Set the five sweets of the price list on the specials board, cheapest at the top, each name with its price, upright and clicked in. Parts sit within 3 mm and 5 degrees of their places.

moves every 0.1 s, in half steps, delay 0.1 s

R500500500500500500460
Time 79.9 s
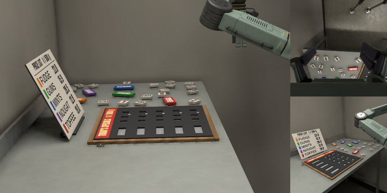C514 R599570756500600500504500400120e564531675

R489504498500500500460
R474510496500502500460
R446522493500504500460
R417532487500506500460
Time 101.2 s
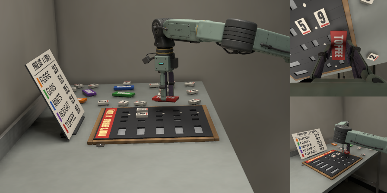C514 R519604682500600500529500596041e574543610

R488500411500422500500
R488500411500424500500
R488500411500424500500
R488500411498422499500
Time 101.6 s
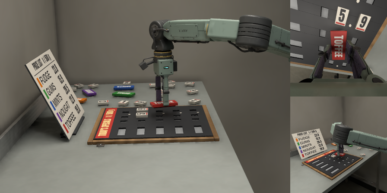C514 R516604663500600500472500596041e582540600

R488502411498422499500
R489504414500424500500
R489508409499422502500
R488510411499422502500
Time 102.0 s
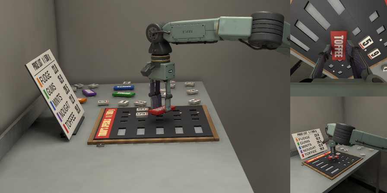C514 R514604644500600500424500565041e590538594

R488514416500426500500
R489516426500436500500
R494520445500454500500
R496520465497468501500e506512490
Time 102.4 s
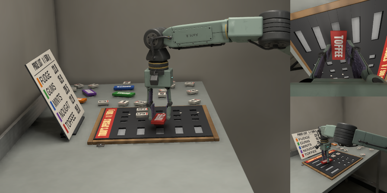C514 R512607626500600500402500517041e595537591

R499512483497484501500e501510494
Re501504498
R500500500500500500500
hold
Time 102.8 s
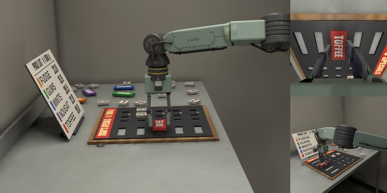C514 R511610621500600499400500502041e595539589

hold
R501506503
R501512503
R502516501
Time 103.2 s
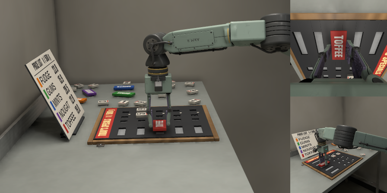C514 R511611621500600500400500502041e595539589

R500518500
R500526500
R500534500
R500542500
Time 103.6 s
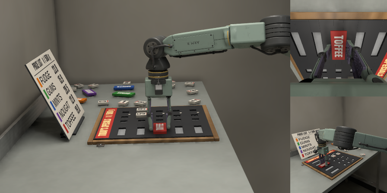C514 R511613621500600500400500502041e595541589

hold
R500522500501500498500
R500502500
R499498502
